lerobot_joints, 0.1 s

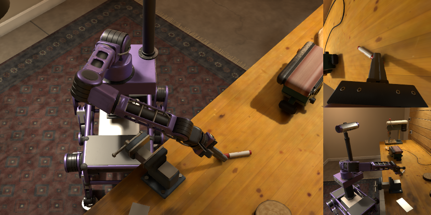R joints -160 -70 -103 99 -54 34 -137, 482 404 23, 2 68 -73, 36 -68 -63, 0. Torso joints 61. Camera 1358 86 1404, -63 6 -78, 4 100 4
{"j1.pos": -160.3, "j2.pos": -69.5, "j3.pos": -102.8, "j4.pos": 99.0, "j5.pos": -54.0, "j6.pos": 33.7, "j7.pos": -137.1, "grip.pos": 0, "t1.pos": 60.9}

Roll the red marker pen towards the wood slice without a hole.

{"j1.pos": -160.0, "j2.pos": -65.7, "j3.pos": -105.2, "j4.pos": 102.3, "j5.pos": -54.4, "j6.pos": 29.8, "j7.pos": -129.6, "grip.pos": 0, "t1.pos": 60.9}
